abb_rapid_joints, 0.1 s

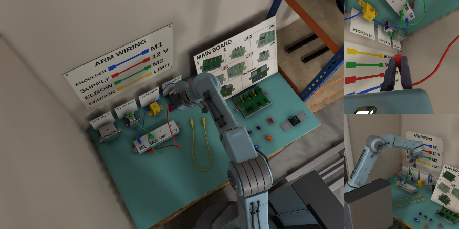R joints 98 27 -4 83 -115 -81 110, 63 -569 288, 56 -24 -79, 42 91 3, 12. Torso joints 510. Base. Camera 267 -184 1306, -18 -33 -93, -87 50 -1
MoveAbsJ [98.5,26.8,-4.3,83.5,-114.7,-80.7,110.4], vmax, fine, tool0;
g_MoveTo 11.7;
Set_torso [510.1];
Set_base [0.0,0.0,0.0];

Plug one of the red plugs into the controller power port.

MoveAbsJ [98.4,24.5,-3.6,75.6,-115.6,-89.9,122.0], vmax, fine, tool0;
g_MoveTo 0.0;
Set_torso [509.0];
Set_base [-0.2,0.0,0.0];
